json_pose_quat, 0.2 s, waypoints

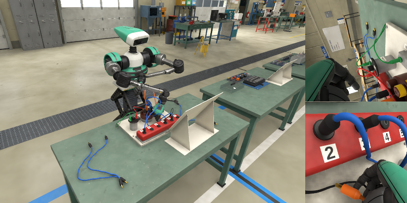R 459 -48 51, -40 19 -89, 45 -81 -38, 20, tips 15 22 124, 15 71 125, 6 43 74, -10 40 66, -21 39 60. L 312 -113 190, 88 -11 -46, 10 99 -5, 15, tips 15 -26 125, 15 -67 125, 7 -44 74, -10 -41 66, -22 -39 60. Base. Camera 1427 -936 917, -67 57 -48, 63 78 4
{"right": {"position": [0.459, -0.048, 0.051], "rotation": [0.153, -0.935, -0.270, 0.171], "gripper": 0.020, "thumb": [0.015, 0.022, 0.124], "index": [0.015, 0.071, 0.125], "middle": [0.006, 0.043, 0.074], "ring": [-0.010, 0.040, 0.066], "little": [-0.021, 0.039, 0.060]}, "left": {"position": [0.312, -0.113, 0.190], "rotation": [0.519, 0.030, 0.853, -0.046], "gripper": 0.015, "thumb": [0.015, -0.026, 0.125], "index": [0.015, -0.067, 0.125], "middle": [0.007, -0.044, 0.074], "ring": [-0.010, -0.041, 0.066], "little": [-0.022, -0.039, 0.060]}, "base": [0.000, 0.000, 0.000]}

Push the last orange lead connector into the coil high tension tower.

{"right": {"position": [0.462, -0.047, 0.052], "rotation": [0.155, -0.948, -0.224, 0.166], "gripper": 0.021, "index": [0.015, 0.072, 0.125], "ring": [-0.011, 0.040, 0.066]}, "left": {"little": [-0.021, -0.039, 0.059]}}
